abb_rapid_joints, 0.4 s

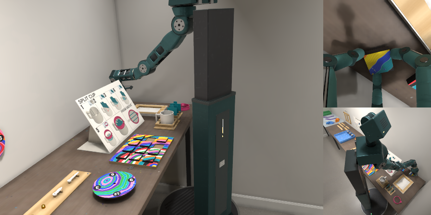R joints -18 41 42 -39 -68 -105, 610 106 32, 0 0 -100, -69 72 0, 52, tips 0 -35 152, 30 17 152, -30 17 152. Torso joints 772. Base. Camera -887 1048 602, 71 -63 -33, -68 -73 -6
MoveAbsJ [-18.1,41.0,41.6,-38.7,-67.9,-105.2], vmax, fine, tool0;
g_MoveTo 52.2;
Set_thumb [0.0,-34.6,151.9];
Set_index [29.6,17.1,151.8];
Set_middle [-29.8,17.2,151.8];
Set_torso [771.8];
Set_base [0.0,0.0,0.0];

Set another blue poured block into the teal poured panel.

MoveAbsJ [-20.3,30.8,71.6,-34.3,-74.5,-121.0], vmax, fine, tool0;
g_MoveTo 37.5;
Set_thumb [0.0,-22.5,147.9];
Set_index [14.0,7.9,145.9];
Set_middle [-14.1,8.0,145.5];
